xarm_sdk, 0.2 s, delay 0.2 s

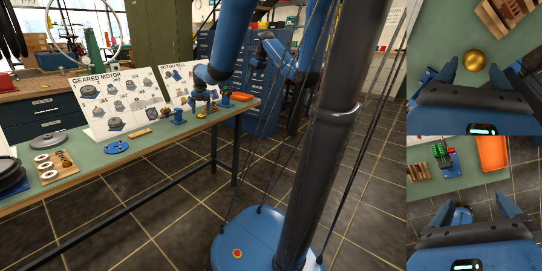R 407 -343 192, 35 -14 -93, -5 -99 13, 94. L 523 -28 34, 0 0 -100, -83 -55 0, 72. Base. Camera -257 696 439, 64 -61 -46, -69 -72 -1
right.set_servo_cartesian([406.8, -343.0, 192.3, 172.2, -20.4, -0.1])
right.set_gripper_position(850)
left.set_servo_cartesian([522.9, -27.6, 34.3, -179.9, -0.1, -56.6])
left.set_gripper_position(654)
base.move(0.0, 0.0, 0.0)

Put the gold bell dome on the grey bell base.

right.set_servo_cartesian([406.6, -342.9, 192.1, 172.2, -20.4, -0.1])
left.set_servo_cartesian([523.6, -28.3, 19.0, -179.9, -0.2, -56.6])
